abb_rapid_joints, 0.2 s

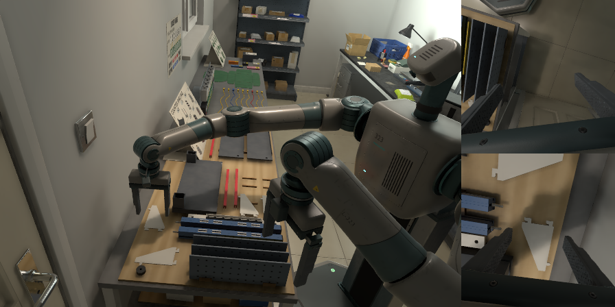R joints 81 25 -82 44 -98 87 -48, 802 -320 90, 0 0 -100, 92 -40 0, 91. L joints 90 31 -64 100 95 -115 70, 593 163 329, 0 0 -100, 0 100 0, 128. Torso joints 655. Base. Camera 907 524 861, -36 -77 -53, -92 38 7
T_ROB_R: MoveAbsJ [81.4,25.3,-82.4,43.7,-98.2,86.9,-48.4], vmax, fine, tool0;
T_ROB_R: g_MoveTo 91.0;
T_ROB_L: MoveAbsJ [90.0,31.2,-64.2,99.9,94.5,-115.3,69.7], vmax, fine, tool0;
T_ROB_L: g_MoveTo 128.0;
Set_torso [654.6];
Set_base [0.0,0.0,0.0];

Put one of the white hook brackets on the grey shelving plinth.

T_ROB_R: MoveAbsJ [78.9,24.2,-82.7,41.1,-98.7,84.0,-49.7], vmax, fine, tool0;
T_ROB_L: MoveAbsJ [90.0,31.1,-64.2,99.8,94.5,-115.3,69.7], vmax, fine, tool0;
